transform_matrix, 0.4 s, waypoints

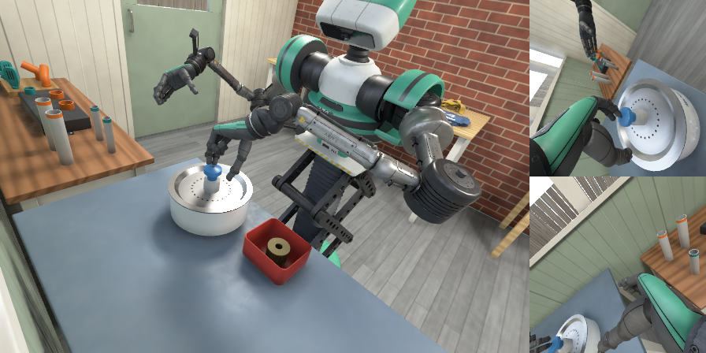R 450 -336 216, 34 86 -38, 87 -45 -23, 96, tips 15 -12 123, 21 106 124, 4 106 125, -13 107 122, -28 104 102. L 499 20 165, 42 2 -91, -3 100 1, 60, tips 15 -9 124, 24 -84 125, 6 -84 125, -10 -40 66, -22 -39 60. Camera 821 488 533, -59 -59 -55, -77 62 16
right matrix: 0.365 0.866 0.343 0.450 0.253 -0.446 0.858 -0.336 0.896 -0.227 -0.382 0.216; gripper: 0.096; thumb: 0.015 -0.012 0.123; index: 0.021 0.106 0.124; middle: 0.004 0.106 0.125; ring: -0.013 0.107 0.122; little: -0.028 0.104 0.102
left matrix: -0.906 -0.028 0.422 0.499 -0.021 1.000 0.019 0.020 -0.423 0.008 -0.906 0.165; gripper: 0.060; thumb: 0.015 -0.009 0.124; index: 0.024 -0.084 0.125; middle: 0.006 -0.084 0.125; ring: -0.010 -0.040 0.066; little: -0.022 -0.039 0.060

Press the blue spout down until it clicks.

right matrix: 0.365 0.866 0.343 0.450 0.253 -0.446 0.858 -0.337 0.896 -0.227 -0.382 0.216
left matrix: -0.906 -0.028 0.422 0.499 -0.021 1.000 0.021 0.019 -0.422 0.011 -0.906 0.146; middle: 0.006 -0.085 0.125; ring: -0.010 -0.041 0.066; little: -0.021 -0.039 0.060
